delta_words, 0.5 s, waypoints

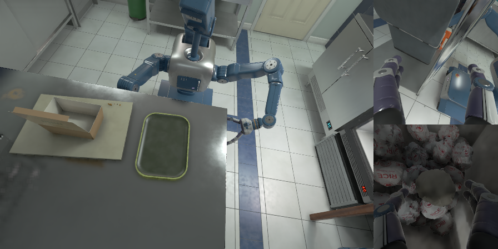R -270 1254 404, 15 83 -53, -96 0 -27, 111, tips 0 -64 146, 12 64 147, -12 64 147. L 341 907 536, -89 45 -5, -20 -29 94, 126, tips 0 75 145, 12 -74 147, -12 -74 147. Camera 1596, 11 85 52, 99 -13 0

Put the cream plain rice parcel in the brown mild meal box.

R right 3 down 16 near 11 tipaway 0 close 3t500500500i500500499m500500499 L right 0 tipaway 0
